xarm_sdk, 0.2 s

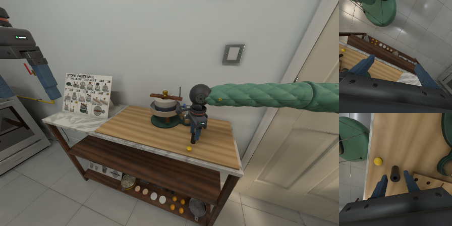R 588 -91 68, 0 0 -100, 97 26 0, 44. L 376 346 354, 0 0 -100, 0 100 0, 110. Camera 148 8 448, 86 5 -51, 6 -100 0
right.set_servo_cartesian([587.6, -90.5, 67.9, -179.8, 0.0, 105.1])
right.set_gripper_position(344)
left.set_servo_cartesian([375.9, 346.5, 353.9, -179.9, -0.1, -180.0])
left.set_gripper_position(850)

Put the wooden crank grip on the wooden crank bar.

right.set_servo_cartesian([587.6, -90.8, 50.6, -179.9, 0.0, 105.1])
left.set_servo_cartesian([376.1, 346.4, 353.8, -180.0, 0.0, -180.0])
